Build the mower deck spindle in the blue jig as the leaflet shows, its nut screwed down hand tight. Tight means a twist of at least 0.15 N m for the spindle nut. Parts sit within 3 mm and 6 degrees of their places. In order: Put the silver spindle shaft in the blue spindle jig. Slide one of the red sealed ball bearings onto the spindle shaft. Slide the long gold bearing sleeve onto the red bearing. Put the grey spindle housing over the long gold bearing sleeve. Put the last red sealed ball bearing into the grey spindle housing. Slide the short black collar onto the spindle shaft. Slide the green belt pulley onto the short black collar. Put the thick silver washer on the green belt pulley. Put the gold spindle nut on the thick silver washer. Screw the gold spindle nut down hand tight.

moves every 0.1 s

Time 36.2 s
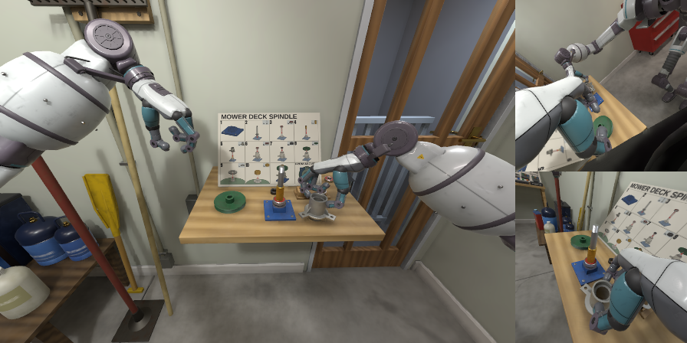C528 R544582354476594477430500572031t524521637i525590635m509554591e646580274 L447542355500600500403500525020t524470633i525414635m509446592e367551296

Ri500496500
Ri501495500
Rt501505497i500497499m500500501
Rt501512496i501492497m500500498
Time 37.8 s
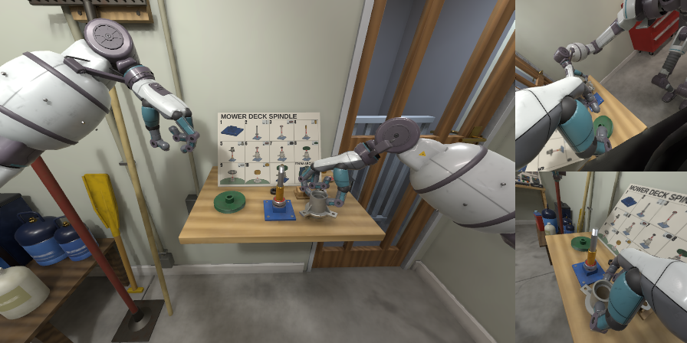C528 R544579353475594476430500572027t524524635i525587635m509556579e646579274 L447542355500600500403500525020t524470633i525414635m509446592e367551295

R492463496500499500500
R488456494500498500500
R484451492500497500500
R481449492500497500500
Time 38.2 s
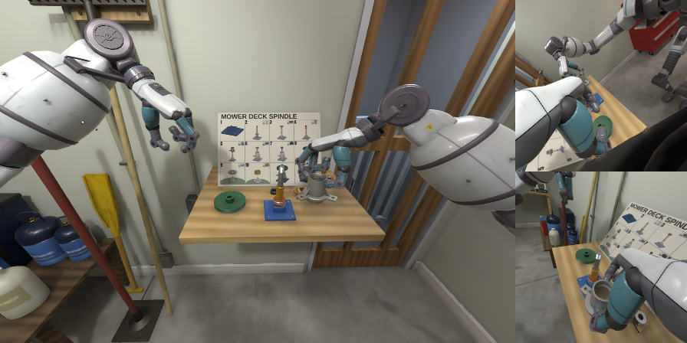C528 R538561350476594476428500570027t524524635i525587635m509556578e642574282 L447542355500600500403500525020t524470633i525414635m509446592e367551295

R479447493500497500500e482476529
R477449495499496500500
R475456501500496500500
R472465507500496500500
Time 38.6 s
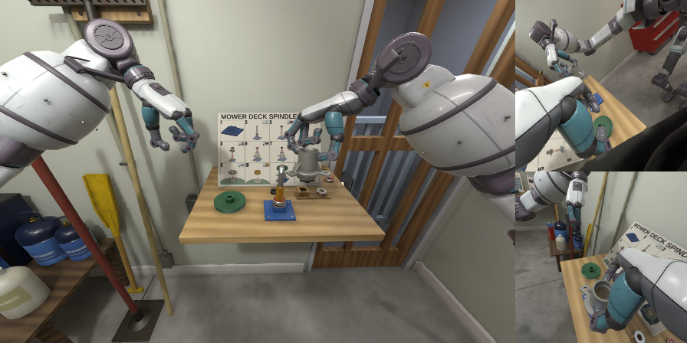C528 R529542350477594475425500566027t524524635i525587635m509556578e633565295 L447541355500600500403500525020t524470633i525414635m509446592e367551296

R472476514500496500500t501515496i503485494
R473486519500496500500
R476495520500496500500
R480499518500497500500
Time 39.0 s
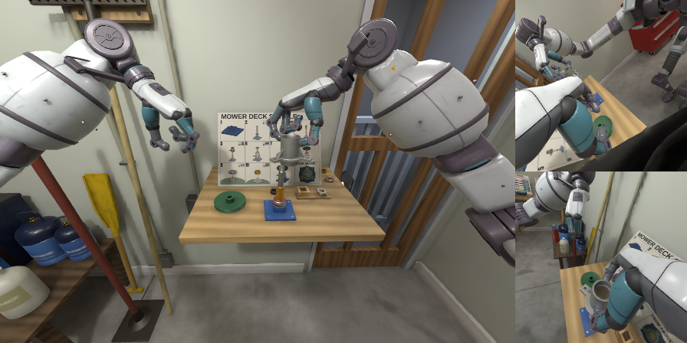C528 R520537356479594473422500562027t524524635i526587635m509556578e621560305 L447542355500600500403500525020t524470633i525414635m509446592e367551295

R487503512
R493505506
hold
hold
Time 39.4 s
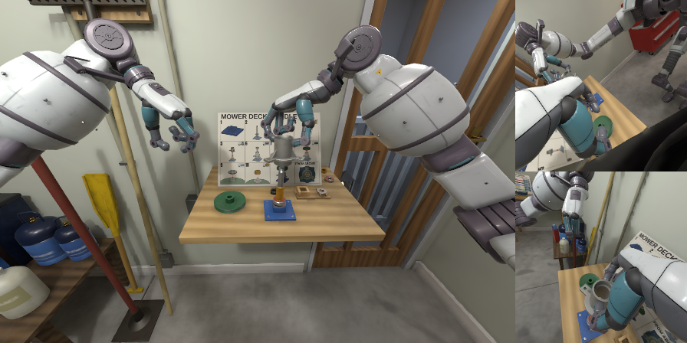C528 R516539359479594472421501561028t524524635i526587635m509556578e618561308 L447542355500600500403500525020t524470633i525414635m509446592e367551295

L500500500
hold
hold
R500500500502500502500
R501500501504500503500
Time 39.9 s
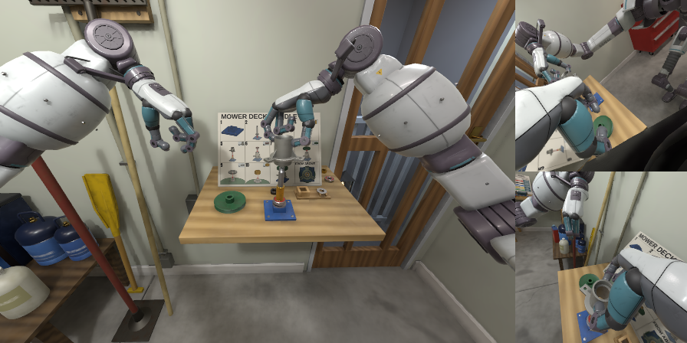C528 R516538359478594474421499561027t524524635i526587635m509556578e618561307 L447542355500600500403500525020t524470633i525414635m509446592e367551295

R501503501
R500506500
R499508500
R500509500
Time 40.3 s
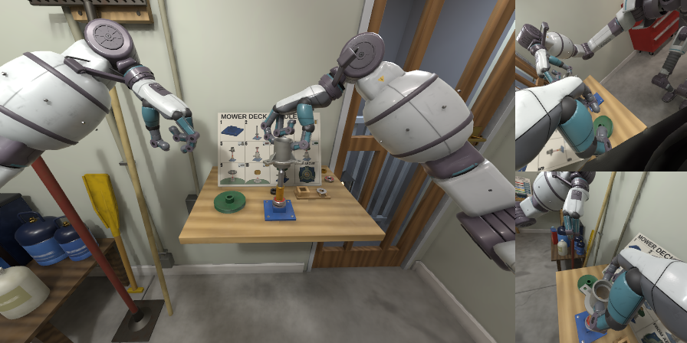C528 R516541360477594476421496561027t524524635i526587635m509556578e619563306 L447542355500600500403500525020t524470633i525414635m509446592e367551295

R501510500
R501512500t500515497i502484493
R500518500
R499525500
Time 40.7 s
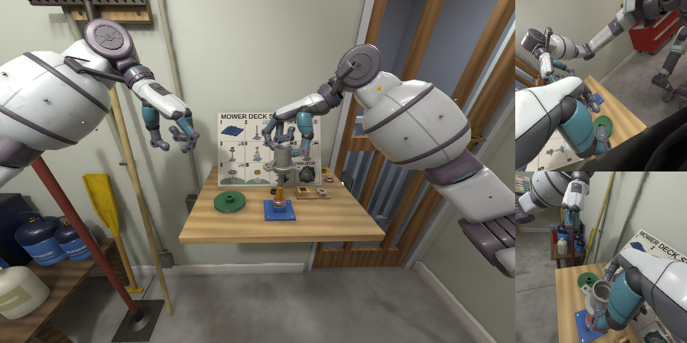C528 R516546360477594476421496561028t523524636i525587634m509556578e621567305 L447542355500600500403500525020t524470633i525414635m509446592e367551296

R500533500
R501535500
R501537500
R500536499
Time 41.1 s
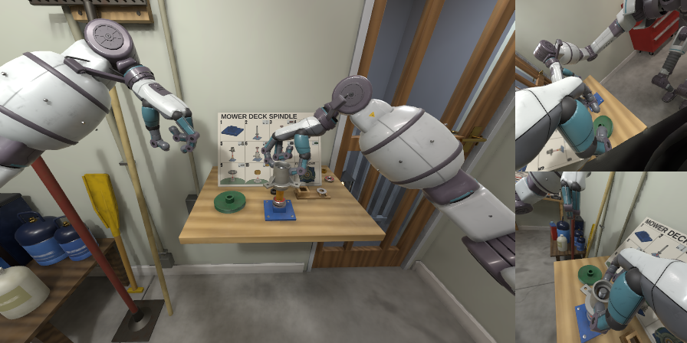C528 R516561360477594476421496561028t523523636i525587634m509556578e623575300 L447542355500600500403500525020t524470633i525414635m509446592e367551295

R499532499
R500527500
R501519500
R501513500t501512497i502488495
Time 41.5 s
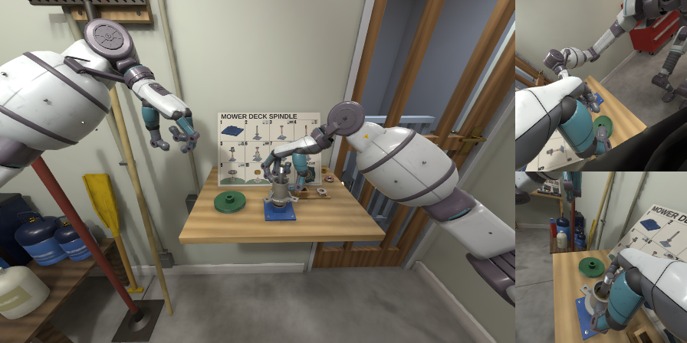C528 R516572360477594476421496561028t523523636i525587634m509556578e625581297 L447542355500600500403500525020t524470633i525414635m509446592e367551295

R500505500t501504499i501496498
Rt500500501i500500501
Rt499499502i500501500
Rt498499503
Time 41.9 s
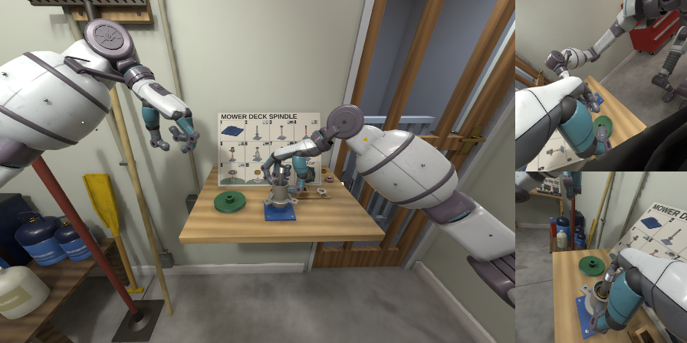C528 R516573360477594476421496561030t523522637i525589635m509556578e625581296 L447542355500600500403500525020t524470633i525414635m509446592e367551296

Ri500500499
Rt498497506i500502500
Rt499492511i498508508m500499504
Rt499494509i497510511m500498509
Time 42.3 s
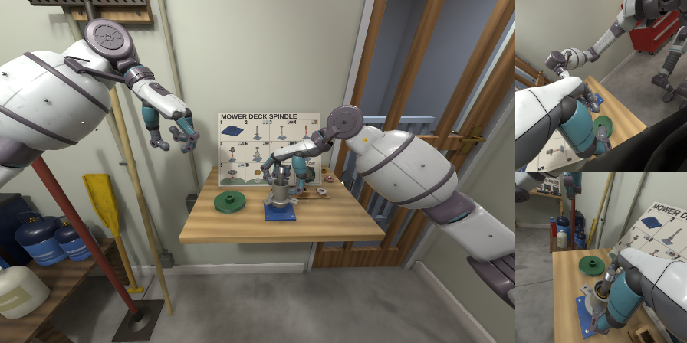C528 R516574360477594476421496561035t521518644i525592636m509556579e625581296 L447542355500600500403500525020t524470633i525414635m509446592e367551296

Rt498499502i498507508m500499510
Ri499501503m500498506
Rt499503496i500499500m500499506
Rt503501496m500499506
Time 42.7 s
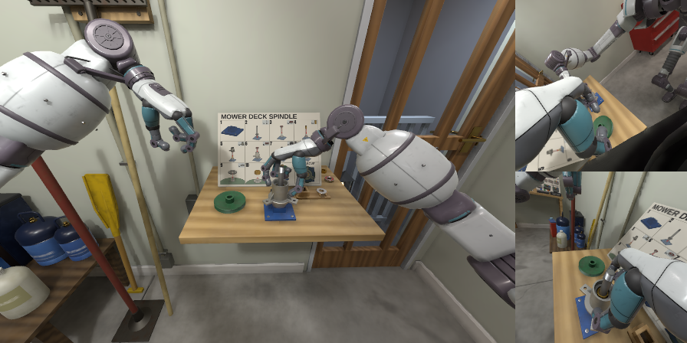C528 R516573360477594476421496561038t519518646i522598644m509553588e625581296 L447542355500600500403500525020t524470633i525414635m509446592e367551296

Rt503501497m500501506
Rm500501506
R500502501m500502506
R503502505m499503507
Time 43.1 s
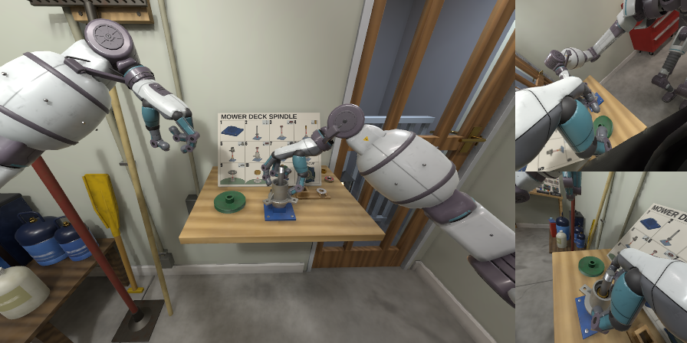C528 R516573360477594477421496561037t522519643i522598644m509553592e625581296 L447542355500600500403500525020t524470633i525414635m509446592e367551296

R509501510500501500500
R521499518500505500500
R533498524499510499500t501501497i501498497m500501500
R542498524499515499500t502504492i502495492m500499497
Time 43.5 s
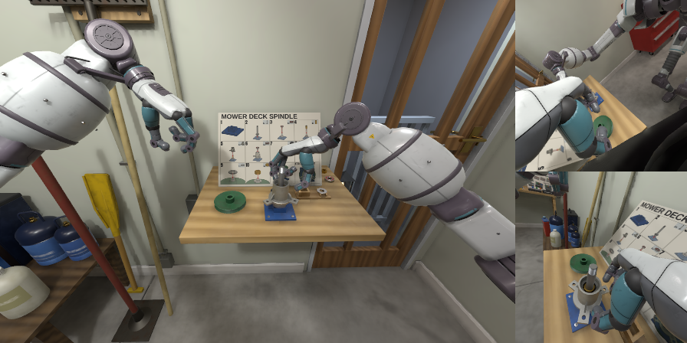C528 R524572366476594478425496566037t523519642i523597644m508556597e628579295 L447542355500600500403500525020t524470633i525414635m509446592e367551295

R544500521500518499500t501504492i501495492m501499496
R543503516500519499500t500502499i500499500
R541504513500520499500t500506499i500495499m500499496
R540505511500520498500t500501499i500501500m500499499
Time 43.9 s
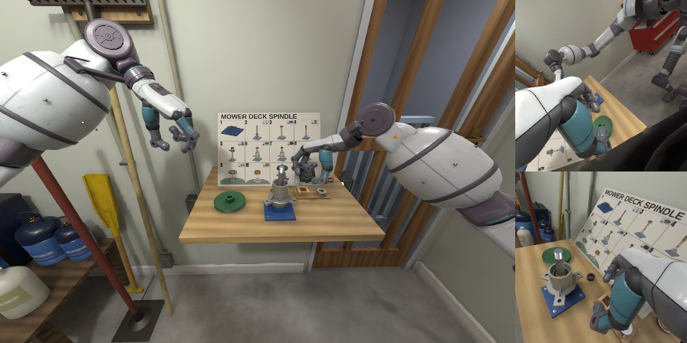C528 R541573374471594484445498584030t523523637i524593639m509555593e637577286 L447542355500600500403500525020t524470633i525414635m509446592e367551296

R539505510500520498500t501503499i501496497m500500499
R538505510500520498500t501506499i501494497m500500496
R538505510500521499500t501508499i502491496
R537505511500521499500t500497498i500504499m500500502
